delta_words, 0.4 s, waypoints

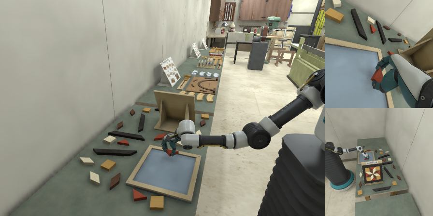R 48 681 860, 0 100 0, -62 0 79, 39, tips 15 20 124, 24 72 125, 6 76 125, -11 43 56, -22 42 51. Base. Camera 745, 1 43 90, 100 -1 0

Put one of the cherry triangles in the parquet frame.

R right 2 down 10 near 3 tipaway 4 tipright 3 close 15t500510498i499497499m501493498r501500501l500500500 B500500500
